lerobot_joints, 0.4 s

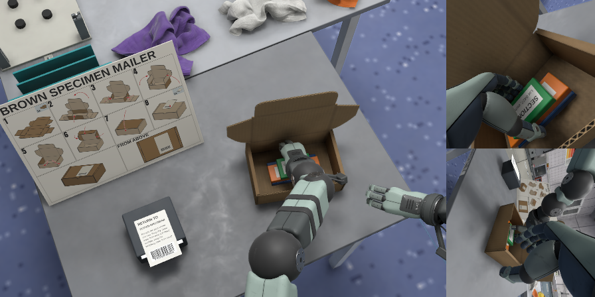R joints 142 58 12 131 -3 9 -112, 460 -190 137, 46 3 -89, 37 90 22, 46, tips 13 10 105, 18 68 105, 3 69 105, -10 69 102. L joints 106 -18 32 61 34 -2 -1, 623 -45 42, 0 0 -100, -100 6 0, 69, tips 12 1 104, 18 -80 105, 3 -80 105, -11 -81 103. Torso joints 695. Base. Camera 179 221 1287, 39 -8 -92, -23 -97 -2
{"right_j1.pos": 142.2, "right_j2.pos": 57.8, "right_j3.pos": 12.0, "right_j4.pos": 130.9, "right_j5.pos": -2.9, "right_j6.pos": 9.2, "right_j7.pos": -112.2, "right_grip.pos": 57, "right_thumb_x.pos": 12.7, "right_thumb_y.pos": 10.0, "right_thumb_z.pos": 104.6, "right_index_x.pos": 18.0, "right_index_y.pos": 68.3, "right_index_z.pos": 105.5, "right_middle_x.pos": 3.3, "right_middle_y.pos": 68.5, "right_middle_z.pos": 105.5, "right_ring_x.pos": -10.4, "right_ring_y.pos": 68.7, "right_ring_z.pos": 101.7, "left_j1.pos": 105.5, "left_j2.pos": -17.7, "left_j3.pos": 31.8, "left_j4.pos": 61.2, "left_j5.pos": 33.5, "left_j6.pos": -2.5, "left_j7.pos": -1.2, "left_grip.pos": 85, "left_thumb_x.pos": 12.2, "left_thumb_y.pos": 1.2, "left_thumb_z.pos": 104.3, "left_index_x.pos": 17.8, "left_index_y.pos": -79.7, "left_index_z.pos": 105.4, "left_middle_x.pos": 3.2, "left_middle_y.pos": -80.4, "left_middle_z.pos": 105.5, "left_ring_x.pos": -10.7, "left_ring_y.pos": -80.6, "left_ring_z.pos": 102.5, "t1.pos": 694.6, "forward.pos": 0.0, "left.pos": 0.0, "turn_left.pos": 0.0}

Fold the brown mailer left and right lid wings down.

{"right_j1.pos": 142.3, "right_j2.pos": 57.8, "right_j3.pos": 12.1, "right_j4.pos": 131.0, "right_j5.pos": -2.9, "right_j6.pos": 9.3, "right_j7.pos": -112.1, "right_grip.pos": 57, "right_thumb_x.pos": 12.8, "right_thumb_y.pos": 10.1, "right_thumb_z.pos": 104.9, "right_index_x.pos": 18.0, "right_index_y.pos": 68.5, "right_index_z.pos": 105.5, "right_middle_x.pos": 3.3, "right_middle_y.pos": 68.6, "right_middle_z.pos": 105.4, "right_ring_x.pos": -10.4, "right_ring_y.pos": 68.9, "right_ring_z.pos": 101.7, "left_j1.pos": 114.2, "left_j2.pos": -14.8, "left_j3.pos": 34.6, "left_j4.pos": 68.0, "left_j5.pos": 34.8, "left_j6.pos": -4.9, "left_j7.pos": -0.7, "left_grip.pos": 85, "left_thumb_x.pos": 12.1, "left_thumb_y.pos": 1.2, "left_thumb_z.pos": 104.3, "left_index_x.pos": 17.9, "left_index_y.pos": -79.7, "left_index_z.pos": 105.3, "left_middle_x.pos": 3.2, "left_middle_y.pos": -80.2, "left_middle_z.pos": 105.5, "left_ring_x.pos": -10.6, "left_ring_y.pos": -80.4, "left_ring_z.pos": 102.4, "t1.pos": 694.6, "forward.pos": 0.1, "left.pos": -0.1, "turn_left.pos": 0.0}
